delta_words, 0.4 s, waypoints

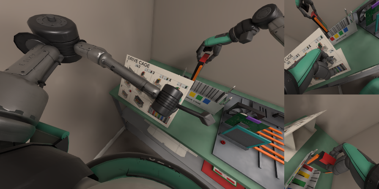R 322 271 464, 5 99 11, -76 -4 65, 20, tips 15 27 125, 24 62 126, 6 63 125, -10 43 56, -22 41 51. L 125 382 218, 0 100 0, -52 0 -85, 8, tips 15 -30 124, 15 -63 125, 6 -44 75, -10 -40 66, -21 -39 59. Base. Head 17 49. Camera 562, -1 77 64, 100 1 0

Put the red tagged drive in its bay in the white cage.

R left 2 down 35 near 1 tipaway 0 close 15t503528490i497484494m499488494r500499500l501499501 L right 0 open 1t500500501i500500500m500500500l501500499 B500500500 E500499
